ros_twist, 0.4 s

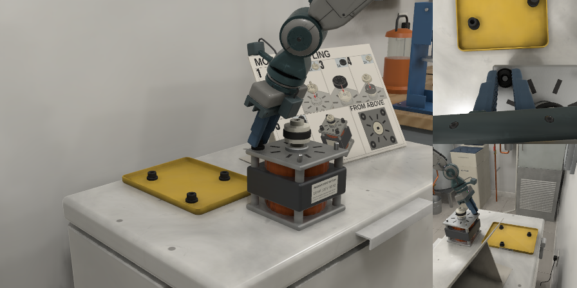R 523 197 148, 43 -1 -90, -1 -100 0, 17. Camera -86 934 423, 67 -68 -29, -72 -69 -2

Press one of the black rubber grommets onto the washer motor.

twist: {linear: {x: 0.000, y: 0.001, z: -0.024}, angular: {x: 0.00, y: 0.00, z: 0.00}}
gripper: {position: 0.012}
